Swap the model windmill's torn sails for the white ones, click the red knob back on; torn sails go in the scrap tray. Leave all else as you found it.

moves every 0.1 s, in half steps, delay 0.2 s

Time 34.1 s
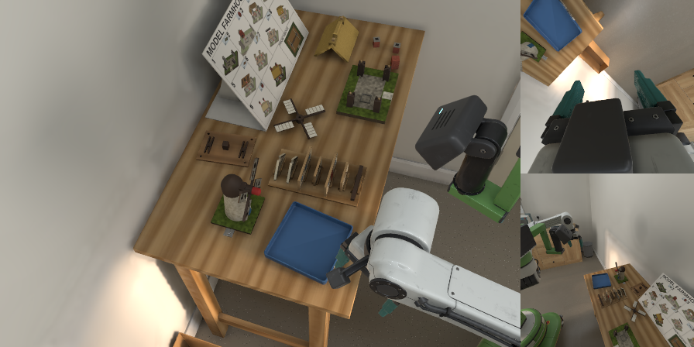C556 R525710331485599501563511423094e605674294

hold
R500496500
R500486500e500488500
R500474500e500474500
R500464500e500462500
R500454500e500458500
R501446502e498454501
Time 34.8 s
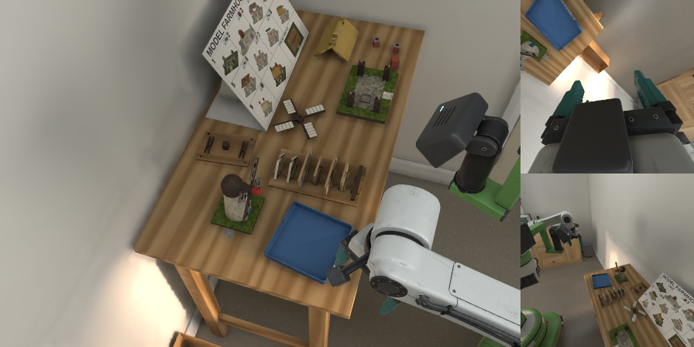C556 R525707331485599501563511423094e605672294

R501448502e500454500
R500454500e500454500
R500456500e500454500
R502456499e500456500
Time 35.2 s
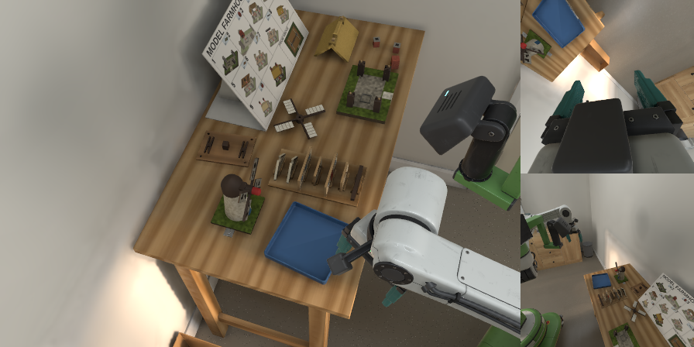C556 R525696331485599501563511423094e604662294

R502456499e500456500
R500456500e500456500
R500456500e500456500
R500458500e500456500
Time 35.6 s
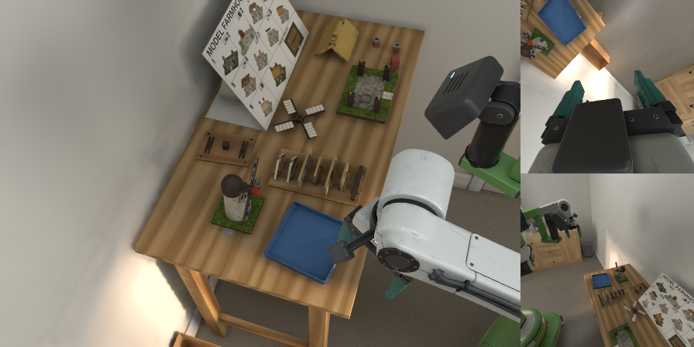C556 R526687331485599501563511423094e605653294

R500456500e500456500
R501456502e500456500
R501454502e500456500
R500456500e500456500
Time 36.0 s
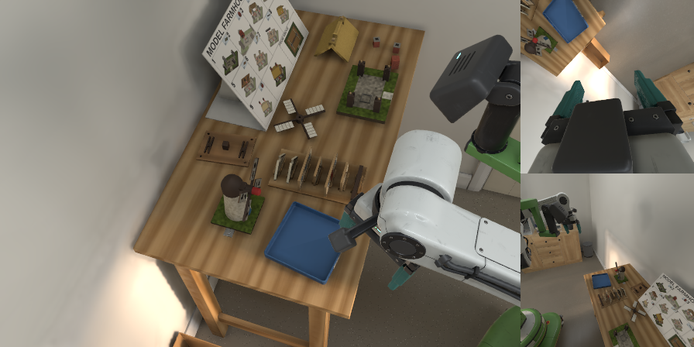C556 R525676331485599501563511423094e605641294

R500460500e500458500
R500470500e502464499
R500482500e502478499
hold
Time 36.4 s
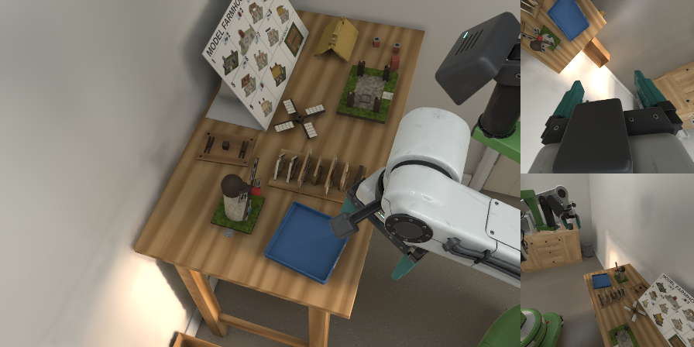C556 R525668331485599501563511423094e605632294

hold
R493516497501490502460
R483540492503476505460
R474564491505464507460
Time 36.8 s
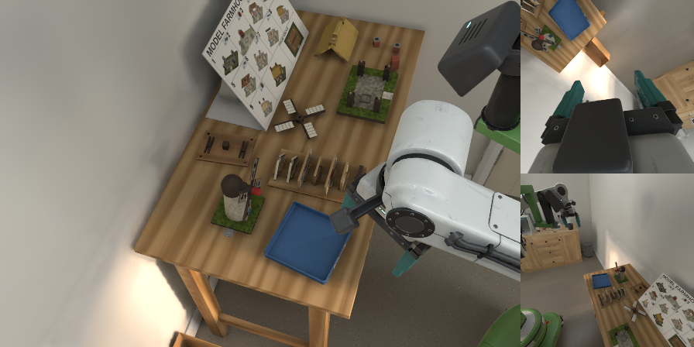C556 R525667331485599501563511423094e605631294

R468578493507458507500e497536492
R464590498510452510500
R462596502511450512464
R464596508511450512500
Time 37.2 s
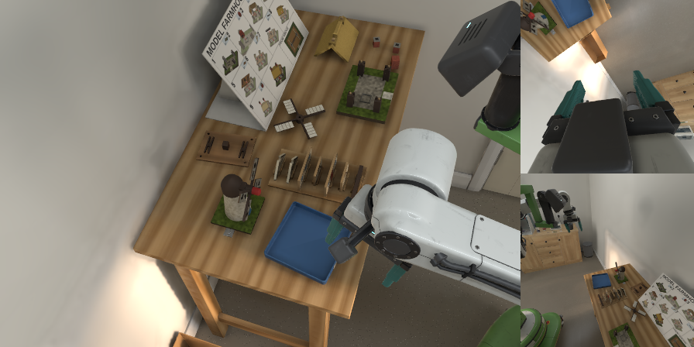C556 R520679330481598501579516440086e604638293

R466592514512452511500e487554499
R467592523515452511500
R467592530516452513500
R467590537519454514500
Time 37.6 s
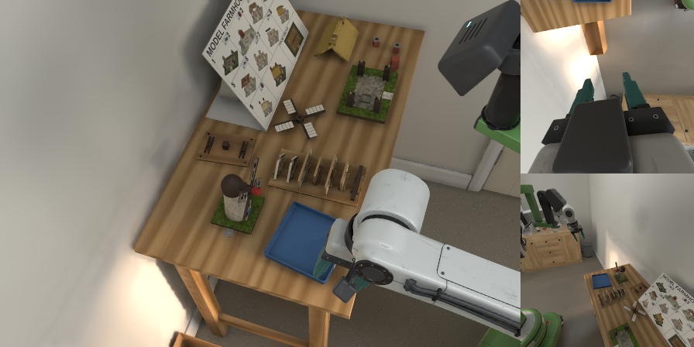C556 R513699331473596500593526474051e601650292

R469584543519456514500
R472582548521456513500e481568515
R472578555523458513500
R472574562526460514500
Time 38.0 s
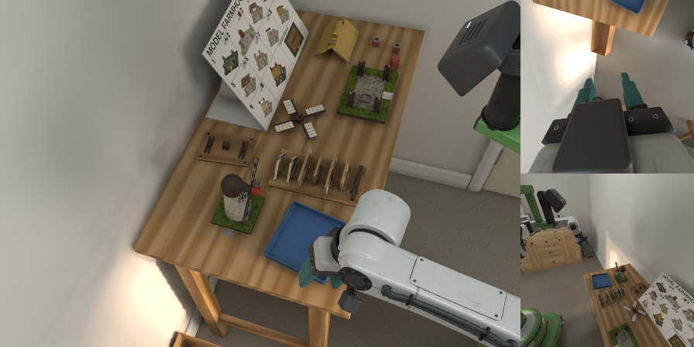C556 R506718338464593502593536510050e597665294

R474570569526460514500
R476564575528462512500
R478560581530464511500
R478556585531466513500
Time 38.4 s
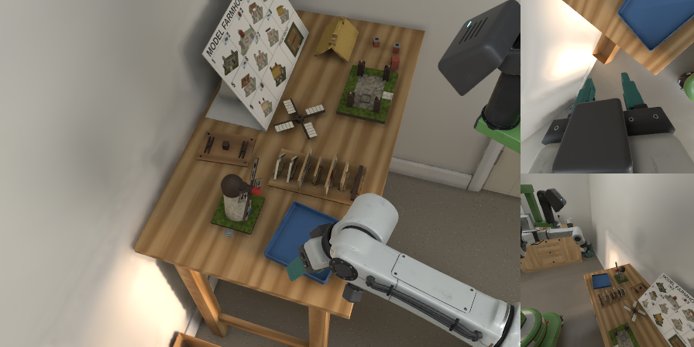C556 R500735351454589506581539543050e594682299

R480550588532466512500
R483544592533468509500
R482538595533470509500
R482534595534472508500
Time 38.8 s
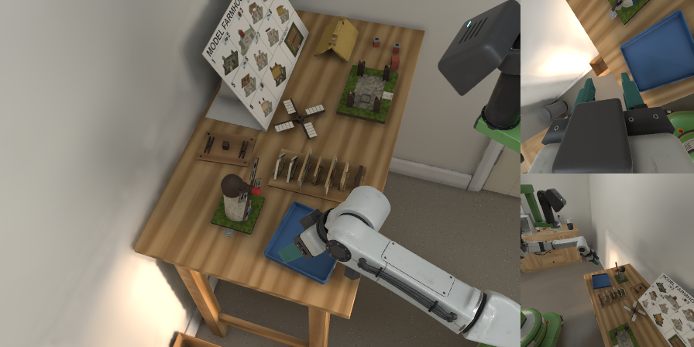C556 R495747369444582512563533570050e592701309

R485528595534474508500
R485524588531478506500
R485520578526482506500
R484516562521486503500
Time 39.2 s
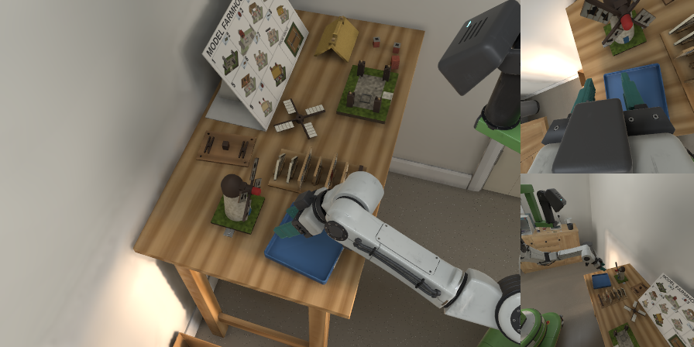C556 R491754389437575519545516588050e592718324

R483512550516490501500e488520540
R482508534510494500500
R486506522
R492502510
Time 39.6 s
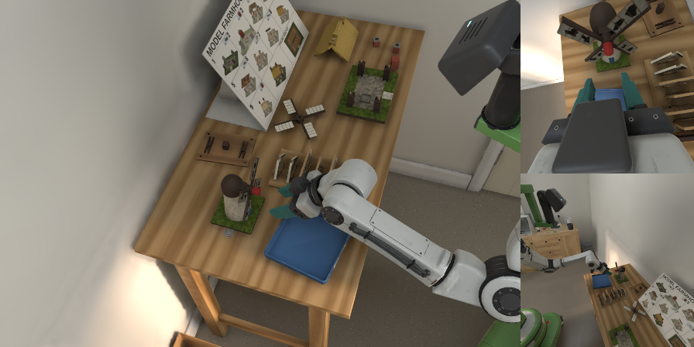C556 R488758403433570524535502594050e591727335

R497500502500500500500
hold
hold
hold
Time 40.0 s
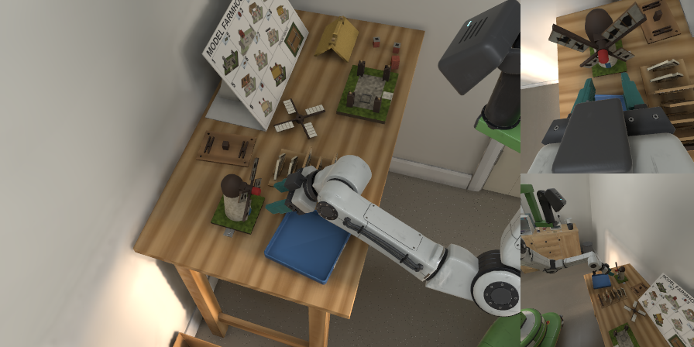C556 R486759406432569524534500594050e589727338

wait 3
R485496506500500500486
R469492511
R466494514
R469498511
R475498510
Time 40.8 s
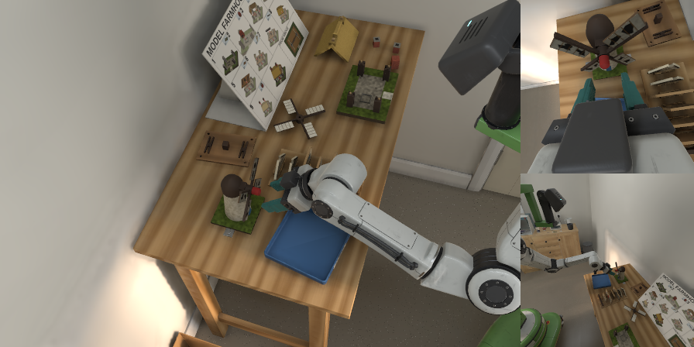C556 R482758407432570524534500594050e585726339

R483498507
R491498504
hold
hold
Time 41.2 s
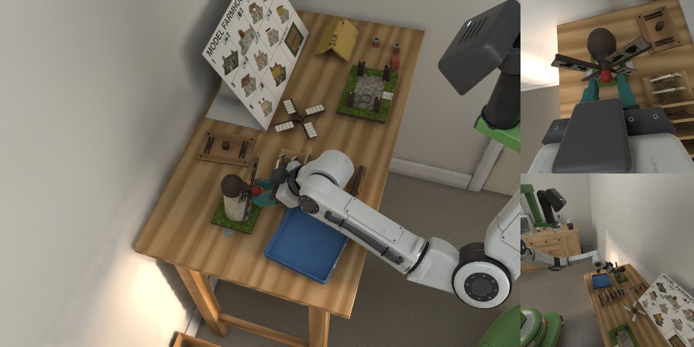C556 R477758409432570524534500594036e580724341

hold
R503500501500500500464
hold
hold
hold
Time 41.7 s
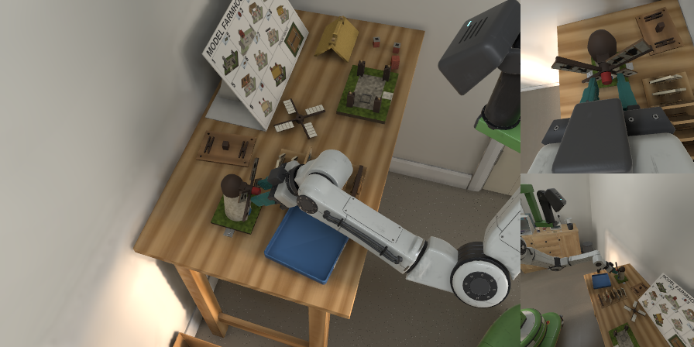C556 R477758409432569524534500594036e580724341

hold
hold
hold
hold
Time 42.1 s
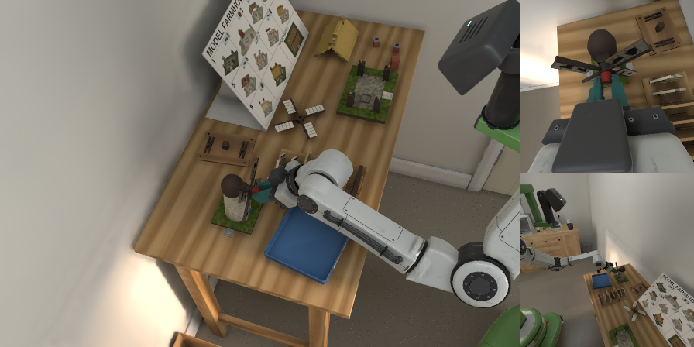C556 R477758409432570524534500594018e580724341

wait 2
R509500496
R520500491
R533500487
R531498489
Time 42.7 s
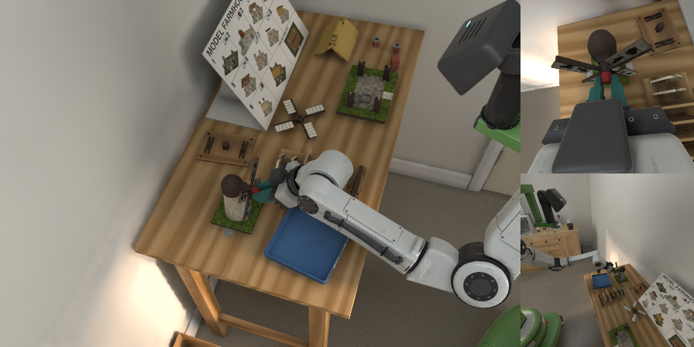C556 R477758409432569525534500594017e580724341

R525500490500502500500
R522500493
R514500495
hold
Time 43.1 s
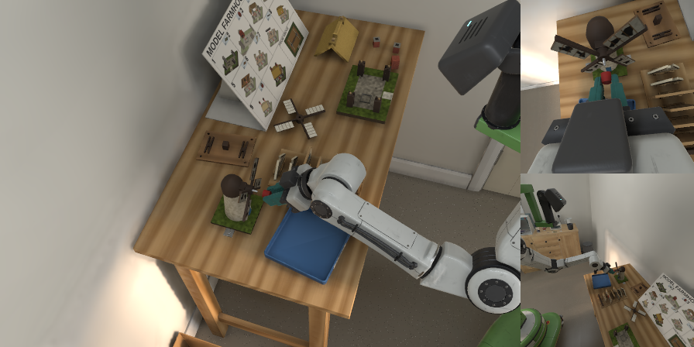C556 R484758406432569525535500594017e587727339

hold
hold
R512500492498502501500
R523500487492506503500e515496480
R514502485482512505500
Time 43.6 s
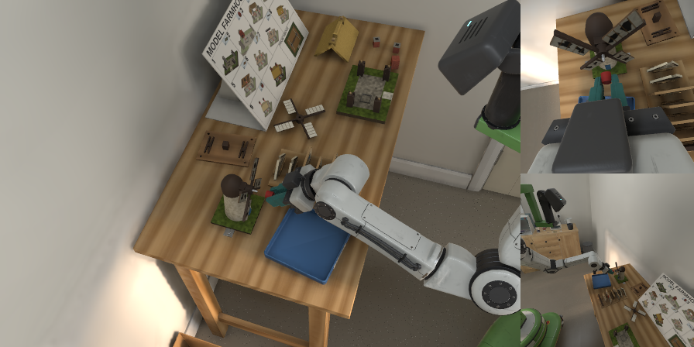C556 R485758406433569525535500594017e588727338

R497506485472520509500
R486512483462530512500
R482514481451536514500
R481514479444540514500
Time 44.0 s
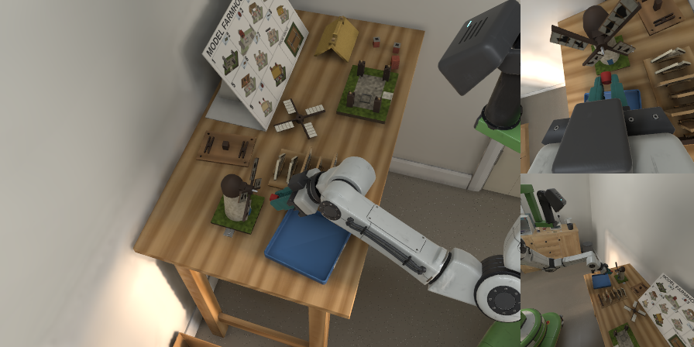C556 R487759403432569523543513590017e589725334

R480514477443542512500
R479512476444542510500
R480514477444542510500
R480514477442542508500
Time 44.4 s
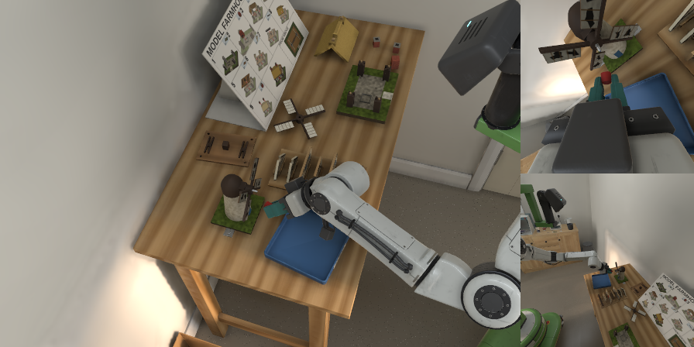C556 R483762399430570515562548563017e579714327

R481514476441542506500
R481514476443542505500e443432502
R480514477442542503500
R480514477442542501500
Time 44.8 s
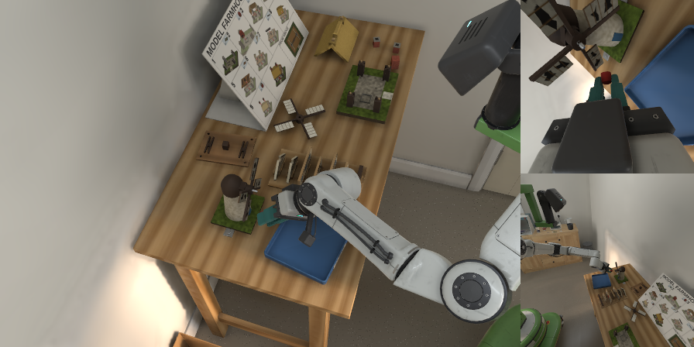C556 R478766393430571506571570510017e565697325

R481514476444542500500
R481514476443542498500
R481514476442542496500
R481514479442542493500
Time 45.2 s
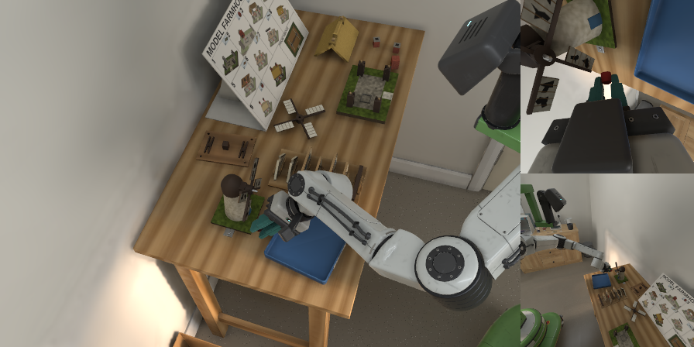C556 R474769388430571498565564459017e554684330

R480514477444544492500
R483512478446542491500
R483512478448540492500
R485516481456534492500
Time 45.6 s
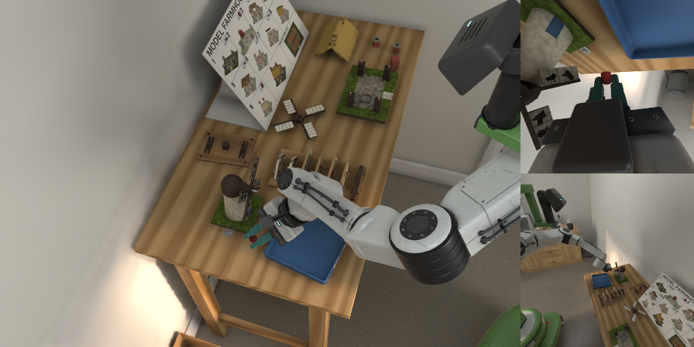C556 R470772384431572491551539423017e546676336

R487524485463528492500e488506528
R493538490474520494500e496528522
R498550494485512496500e499536523
R499542498e501532519
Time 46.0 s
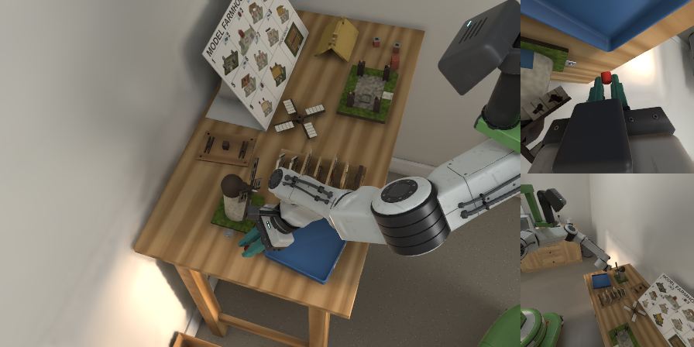C556 R467775380432572485530508405017e541672344

R500528500
R502514499500500500500
hold
hold
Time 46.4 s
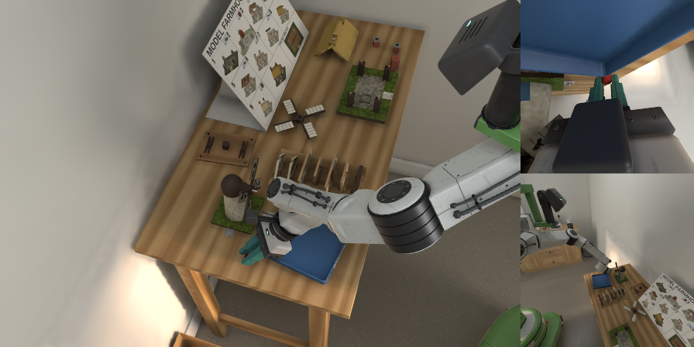C556 R466784380433572484524501403017e541679348

R500502500500500500519
hold
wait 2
R500500500
hold
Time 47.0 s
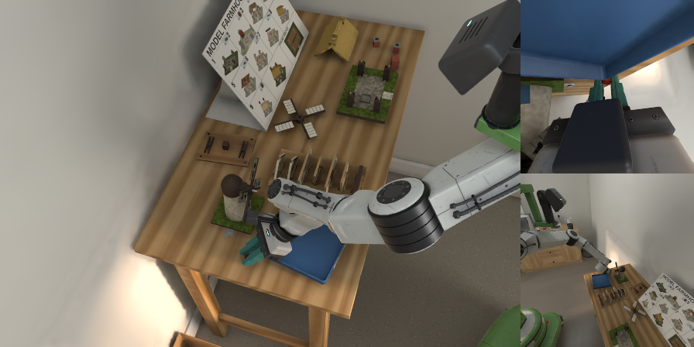C556 R466784380432572483524500403021e541679348

hold
hold
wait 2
R503474501
R504448502503496501500
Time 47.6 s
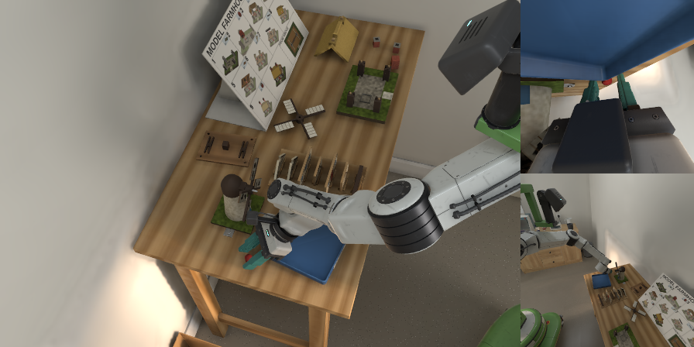C556 R466785380433572483524501403036e541679348

R512444504514488503500
R523456509525480505500
R535464512536470510500
R541464518544464511500
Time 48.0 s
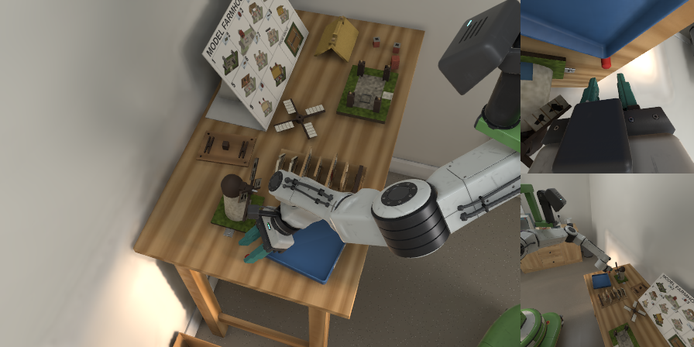C556 R469775380433572485532510406036e543673342

R548466521551460511500
R550466519554456509500
R550468519554456509500
R548466521553456507500
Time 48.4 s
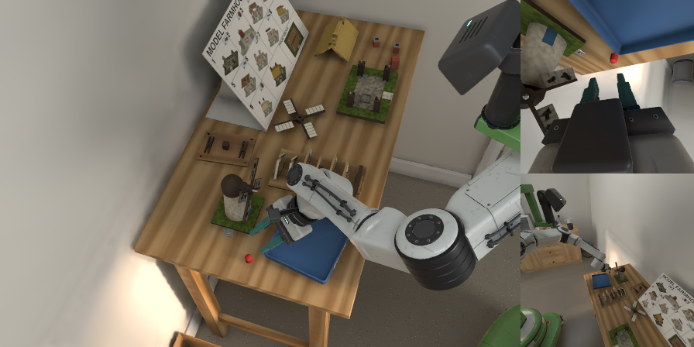C556 R479767384431572490555543428036e552678329

R544470521557456505500
R539474522559456505500
R533478523559454505500
R526482524560452503500
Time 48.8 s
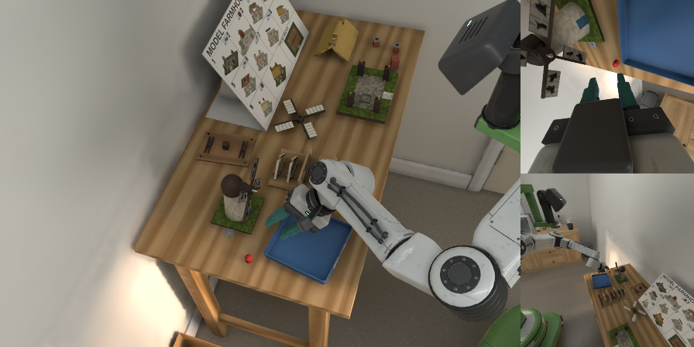C556 R487762388430571496568565466036e561686322

R520486525560452500500
R514490524562452499500
R508496526564452498500
R502498528563454496500
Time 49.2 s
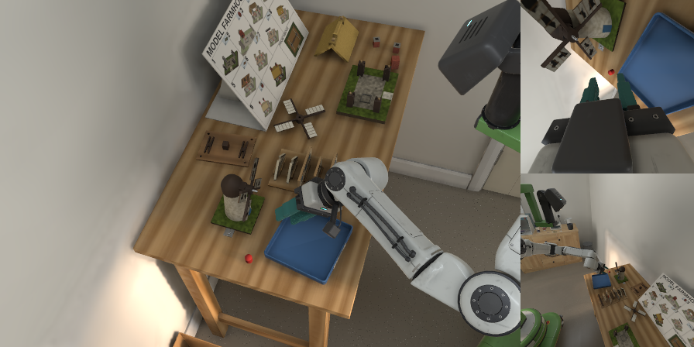C556 R492758393429570503569569521036e575702320

R498500528562454494500
R496502527560454493500
R497502524556458493500
R495502521547464494500
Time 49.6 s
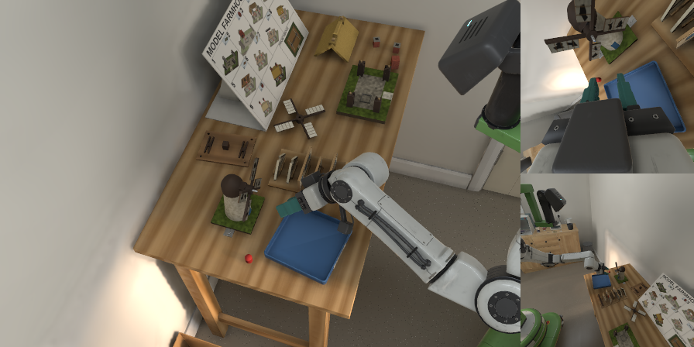C556 R492758399429570511555545570036e587718327

R486502519535474495500
R476502519525482495500
R472500516512490497500
R475498512504496499500
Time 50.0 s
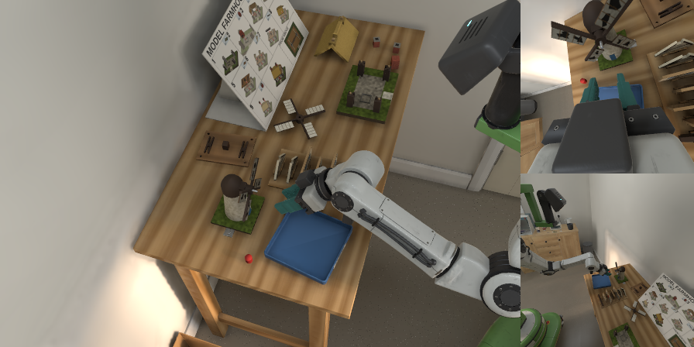C556 R490758403429569516537517591036e594729338

R486498507
R494498502
hold
hold
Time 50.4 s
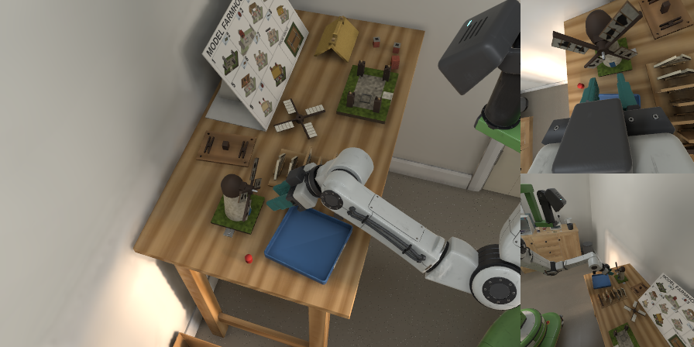C556 R486758405429569516534513593036e590730342

hold
R483500507
R466500514
R456500518e451482509
R458498517
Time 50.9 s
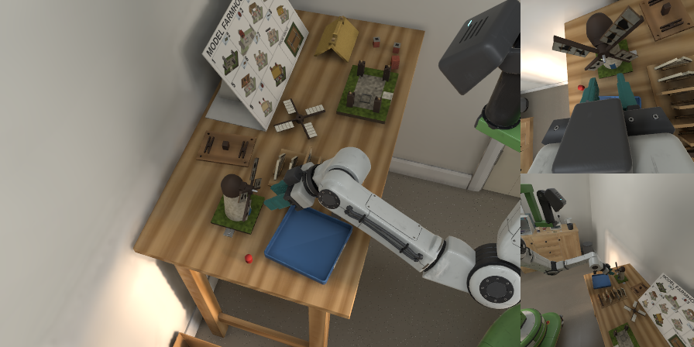C556 R483758406429569516534513593036e589729342

R465498512
R475498510
R486498505
hold
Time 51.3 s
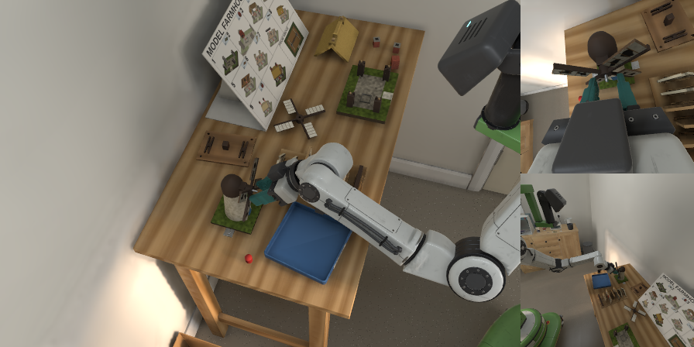C556 R475758409429569516534513593036e579726344

hold
hold
hold
R500500500500500500464
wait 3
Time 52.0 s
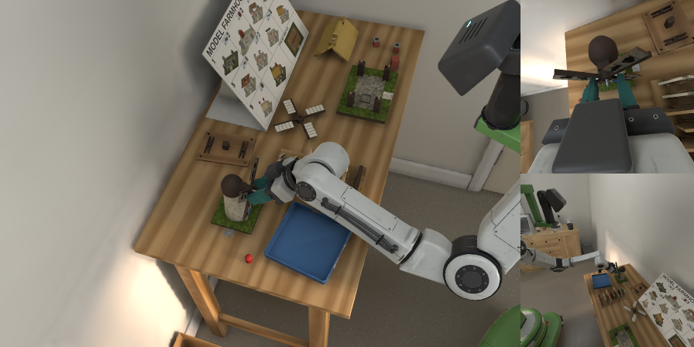C556 R474758410429569516534513593036e578725345

hold
hold
hold
hold
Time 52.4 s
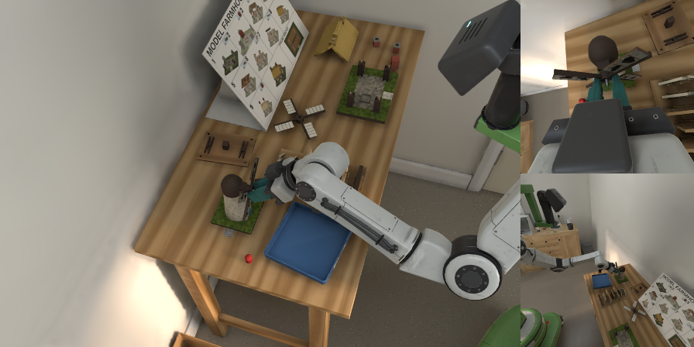C556 R474758410429569516534513593021e578725345

R517500493
R536500485
R548500482
R548500482497500499500
R544500482491504501500
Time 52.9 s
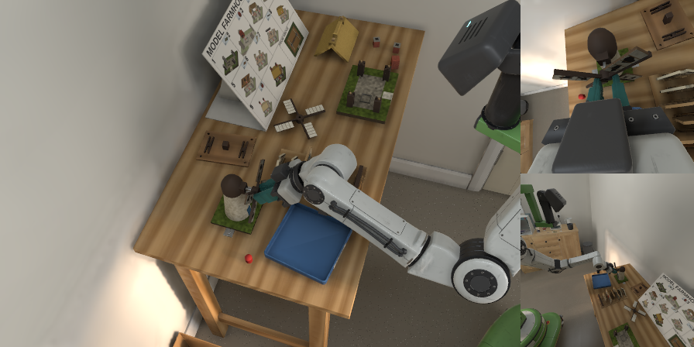C556 R479758408429568517534513593021e582727344

R535500484485508503500
R524504486473512504500e501488477
R515506487463514503500e484478477
R513504487455518504500
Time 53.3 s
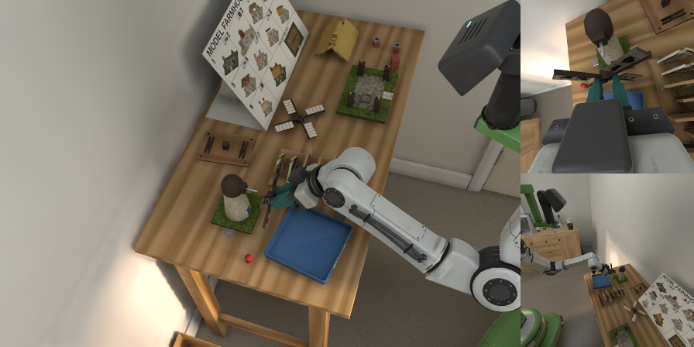C556 R487758404429569514537521590021e590730341

R511504485451522502500
R513506484448522499500
R514506485447522497500
R514506485448522494500
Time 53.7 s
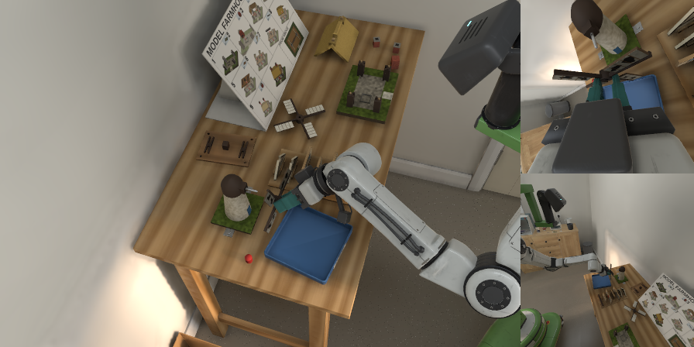C556 R490760401428570501548549572021e585724336

R514506485448522492500
R514506485450524488500
R514506485452524487500
R513506484451522485500
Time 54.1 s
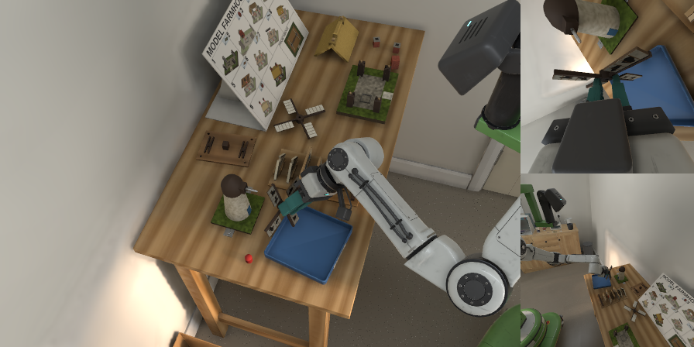C556 R493761398430570486561569540021e576717334

R514506485452522482500
R515506487454522478500
R517506486455524477500
R517506486457524476500
